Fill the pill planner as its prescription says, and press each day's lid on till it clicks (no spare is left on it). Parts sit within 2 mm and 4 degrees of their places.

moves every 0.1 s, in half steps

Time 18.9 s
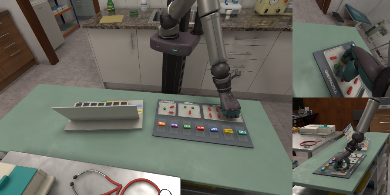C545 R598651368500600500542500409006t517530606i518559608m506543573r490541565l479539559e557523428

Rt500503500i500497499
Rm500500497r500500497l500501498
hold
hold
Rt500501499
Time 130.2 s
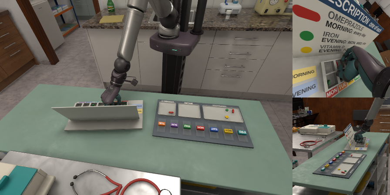C545 R456646377500600500435500424007t518531606i518562608m506543573r490540564l479539558e501519436

Rm500500502r500500502
Rl500500501
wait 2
R500482503t500499500i500502500
R506466503
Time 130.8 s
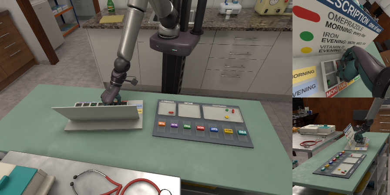C545 R456644377500600500435500424008t518531606i518563608m506543574r490540566l478539560e501519437

R523452502500498500500
R548454500500496500500
R578466500500490500500
R605482497500484500500
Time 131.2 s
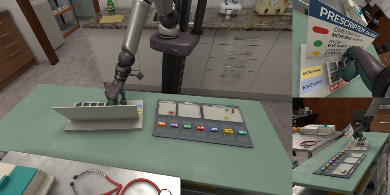C545 R465637376500600500438500422009t518530606i518564608m506543574r490540566l478539560e508513439

R620494498500474500500
R629498497501468499500
R630498498501464499500
R630498498503462500500
